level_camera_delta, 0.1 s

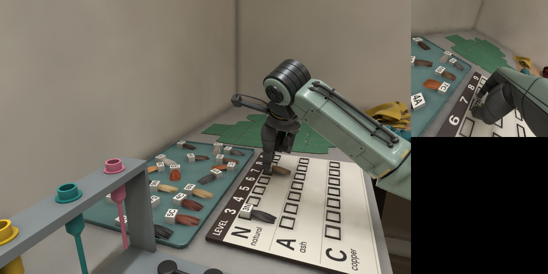R 156 305 686, -13 99 6, 41 0 91, 10, tips 19 36 148, 21 77 150, 9 53 75, -14 51 67. Base. Camera 1149, -1 32 95, 100 3 0

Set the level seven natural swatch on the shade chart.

R501509500500500500490t501514497i502485496m500500500r500500500 B500500500
